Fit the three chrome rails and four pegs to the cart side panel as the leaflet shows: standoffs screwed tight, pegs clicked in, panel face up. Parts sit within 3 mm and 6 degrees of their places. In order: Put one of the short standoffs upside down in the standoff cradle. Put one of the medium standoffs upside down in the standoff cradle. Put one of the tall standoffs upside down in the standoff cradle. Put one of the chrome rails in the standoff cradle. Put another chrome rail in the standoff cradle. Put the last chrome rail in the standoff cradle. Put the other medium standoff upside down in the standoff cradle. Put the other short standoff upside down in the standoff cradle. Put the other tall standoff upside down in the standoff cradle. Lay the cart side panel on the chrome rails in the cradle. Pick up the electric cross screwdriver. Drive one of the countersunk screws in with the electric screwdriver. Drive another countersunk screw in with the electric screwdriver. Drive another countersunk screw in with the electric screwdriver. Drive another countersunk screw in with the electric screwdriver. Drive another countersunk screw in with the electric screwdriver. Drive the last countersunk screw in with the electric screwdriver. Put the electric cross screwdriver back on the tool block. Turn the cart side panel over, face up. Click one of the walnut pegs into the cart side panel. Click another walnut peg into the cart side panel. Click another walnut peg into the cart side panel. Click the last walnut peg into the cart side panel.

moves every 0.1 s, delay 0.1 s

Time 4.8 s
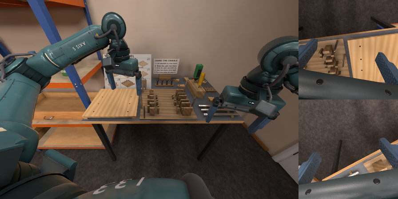C539 R566568300500600500406500535110e619545257 L476559335501600500406501535110e409533317 E521539

hold
R500497500 L500497500
R500490500e500491500 L500490500e500491500
R500482500e500482500 L500482500e500482500
R500479500e500478500 L500479500e499478500
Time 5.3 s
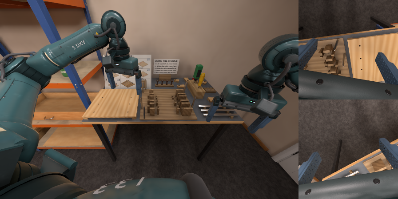C539 R566567300500600500406500535110e619545257 L476558335501600500406501535110e409533317 E521539

R500483500e500481499 L500483500e500482500
R500490500 L500490500e500489500
Le500497500
hold
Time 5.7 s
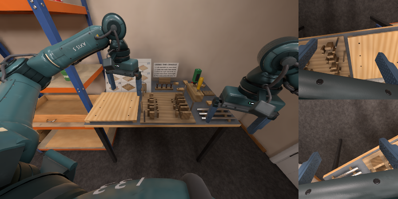C539 R566568300500600500406500535110e619545257 L476559335501600500406501535110e409534317 E521539

hold
hold
R501499500500500500460 L498501500500498500460
R510496500500500500460e506492492 L489508498500489500460e487496491
R521492500500500500460e511485484 L479516495500479500460e475498483
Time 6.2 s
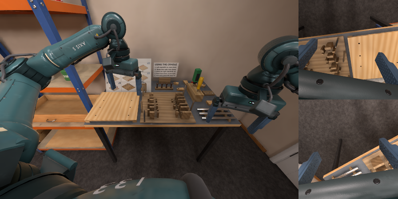C539 R566568300500600500406500535105e620544256 L475559335501600500405501532104e407533315 E521539

R529489500500500500460e514479478 L473519493500472500460e472503480
R532488500e514476475 L473519494500468500460
R534487501e512476475 L475519494500467500460
R533487500e509480478 L476518494500467500460
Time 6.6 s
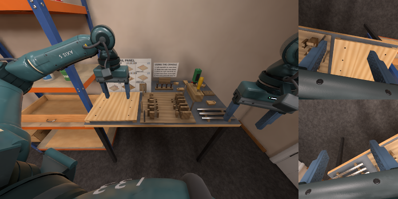C539 R578563300500600500406500535069e626535246 L465567333501600500401501490068e396535307 E521539

R529489500e506482482 L477516495500467500460
R523492500e504486486 L478516495500466500465
R513495501e502492492 L479516495500466501500
L479516495500466501500
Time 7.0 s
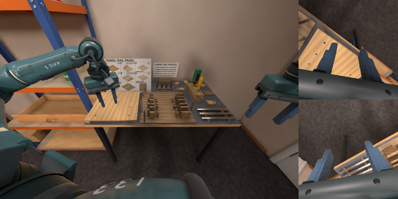C539 R590559300499600500406499535060e628529240 L455574330501600500417501444032e388538298 E521539

L479515495500467500500
L479515495500467500500
L479515495500466500500
L478516495500466500500
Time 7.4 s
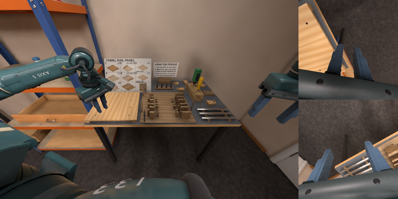C539 R590559300500600500406500535060e628529240 L446581328500600500454500411019e382540289 E521539

L477516495500467500500
L477517495500467500500
L476518494500467500500
L474519494500467501500
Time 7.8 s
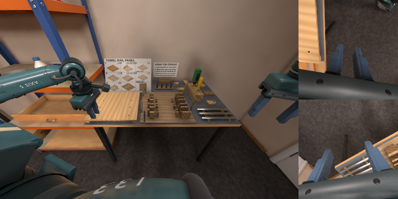C539 R590559300500600500406500535060e628529240 L436588326500600500502500400019e377541278 E521539

L474519494500471501500
L477517495500476500500
L486510497500486500500
hold
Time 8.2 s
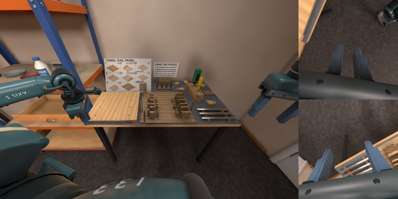C539 R590559300500600500406500535060e628529240 L426596324500600500541500409019e374540270 E521539

hold
L500500500
hold
B501498502
B504495507
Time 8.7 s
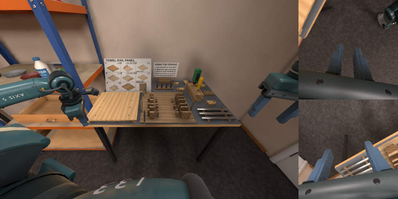C539 R590559300500600500406500535060e628529240 L426596324500600500542500409019e374540270 E521539

R501500500 B507491512
B510488517
B513484521
B515481525
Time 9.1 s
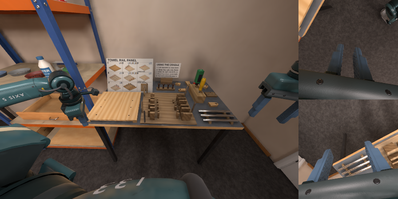C539 R590558300500600500406500535060e628529240 L426596324500600500542500409019e374540270 E521539

B518477530
B520475534
B523472538
B525470540
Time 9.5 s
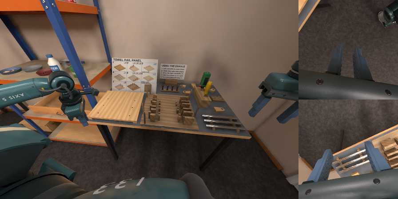C539 R590558300500600500406500535060e628529240 L426596324500600500542500409019e374540270 E521539

B527468543
B528466546
B529465549
B530464550
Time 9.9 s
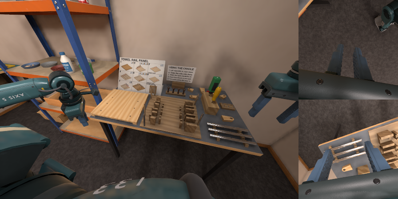C539 R590559300500600500406500535060e628529240 L426596324500600500542500409019e374540269 E521539

B532463551
B532462552
B532461553
B532462552
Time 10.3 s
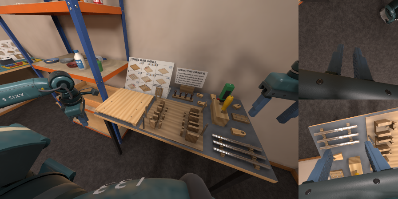C539 R590559300500600500406500535060e628529240 L426596324500600500542500409019e374540269 E521539

B532463551
B531463550
B530464549
B528466547
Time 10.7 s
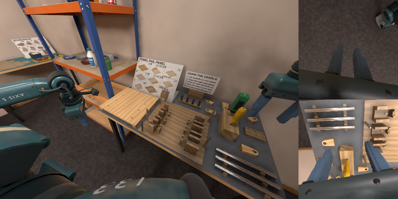C539 R590559300500600500406500535060e628529240 L425596324500600500542500409019e374540269 E521539

B527468544
B525469542
B523472539
B521474535
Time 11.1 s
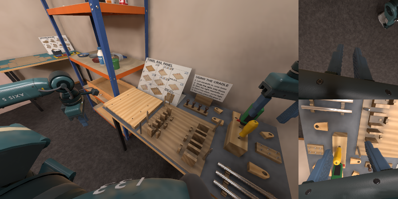C539 R590559300500600500406500535060e627529240 L425596324500600500542500409019e374540269 E521539

B519477530
B516480526
B513484522
B510487518
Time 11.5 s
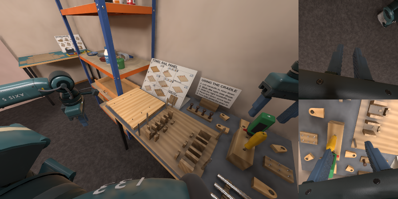C539 R590559300500600500406500535060e627529240 L425596324500600500542500409019e374540269 E521539

B508490513
B505494508
hold
hold
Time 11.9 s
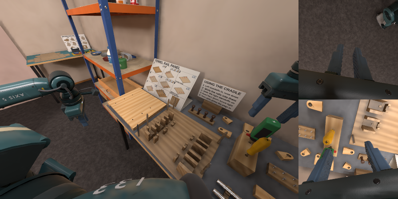C539 R590559300500600500406500535060e627529240 L425596324500600500542500409019e374540269 E521539

hold
hold
hold
E492502
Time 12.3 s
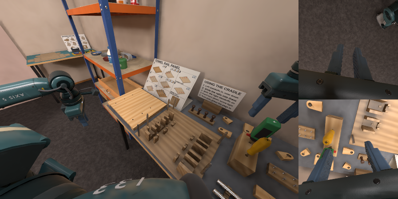C539 R590559300500600500406500535060e628529240 L426596324500600500542500409019e374540269 E521539

E468507
E434515
E402522
E383527
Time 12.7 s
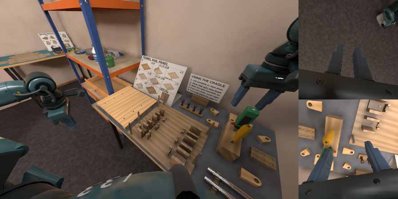C541 R572557318500600500401500514060e622528267 L406595306500600500560500420019e368539242 E508541

E382527
E399523
E433515
hold
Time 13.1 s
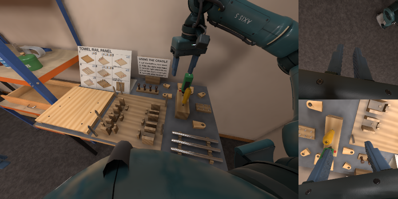C547 R526555341500600500405500470060e592525316 L381593258500600500589500454019e374536184 E483547

hold
hold
hold
hold
hold
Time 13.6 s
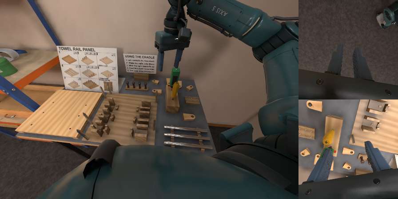C548 R520555342500600500406500465060e588525321 L380592253500600500591500458019e376536178 E480548

R512500511500504500493e507494495
R525500524500508500500e514494491
R536500534500513500500e517500490
R541502539500517500500e514503492
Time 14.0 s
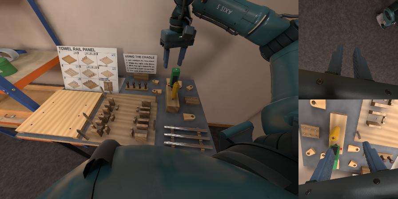C548 R529555350499600500403499476053e593524318 L380592253500600500591500458019e376536178 E480548

R543506541500520499500
R543510541500522499500
R541519539501524499500
R540527538501525500500
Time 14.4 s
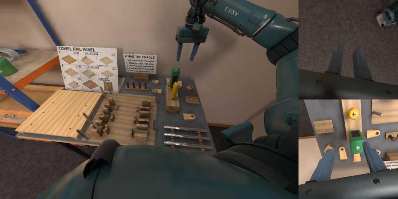C548 R547559367500600499400500508053e597527316 L380592253500600500591500458019e376536178 E480548

R536535534501525500500
R531542530501525499500
R526549525501525499500
R523552522501525500500
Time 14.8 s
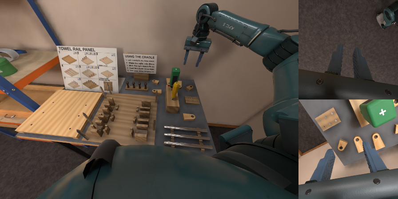C548 R561576380500600500410500543053e597532316 L380592253500600500591500458019e376536178 E480548

R522554520501524500500
R520555520500522500500
R518555519500520500500
R517553518501518500500
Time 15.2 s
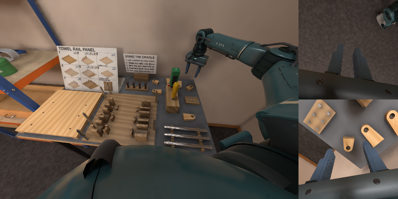C548 R570599389500600499429500570053e594541318 L380592253500600500591500458019e376536178 E480548

R514545514501514499500
R509536510501510500500
R504529506501505500500
R502525503
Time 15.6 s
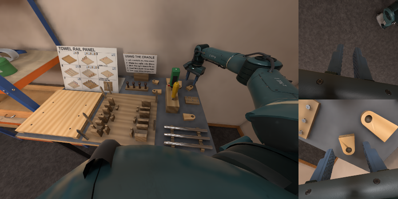C548 R575615394500600500440500580053e588547321 L380592253500600500591500458019e376536178 E480548

R501515501
hold
hold
R500500500
R501502501500501500500
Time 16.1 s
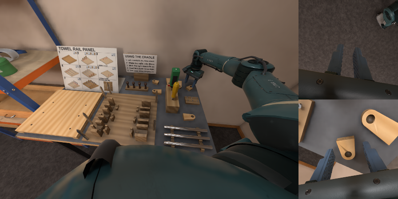C548 R575619394500600500440500580053e587549321 L380592253500600500591500458019e376536178 E480548

R504512500500503500500
R506522500500505500500
R505526500500504500500
R502523500500502500500
